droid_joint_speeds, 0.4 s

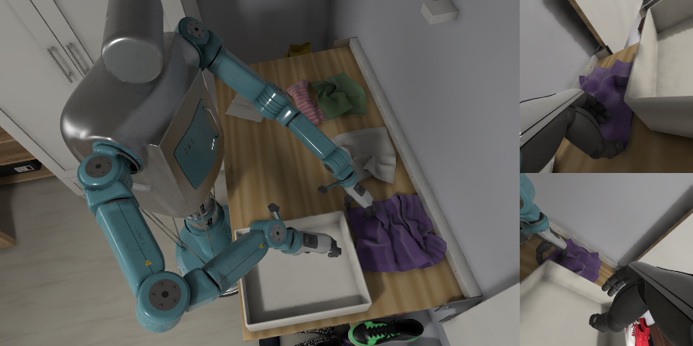R joints 85 48 -108 109 32 -47 80, 514 -169 963, 8 11 -99, 98 19 10, 48, tips 15 16 124, 21 78 125, 4 78 125. L joints 52 2 -58 36 34 -34 19, 607 60 798, 0 -5 -100, -95 31 -2, 45, tips 15 -16 124, 21 -77 125, 4 -77 125. Torso joints 392. Base. Camera 551 -520 1915, -24 49 -84, 95 28 -11

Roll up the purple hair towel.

[0.00, 0.00, 0.00, -0.01, 0.01, 0.01, 0.00, 0.50, 0.000, 0.000, 0.000, 0.000, 0.000, 0.000, 0.000, 0.000, 0.000, 0.02, -0.06, 0.01, -0.17, 0.07, 0.09, -0.10, 0.52, 0.000, 0.000, 0.000, 0.000, 0.000, 0.000, 0.000, 0.000, 0.000, 0.000, 0.000, 0.000, 0.000]
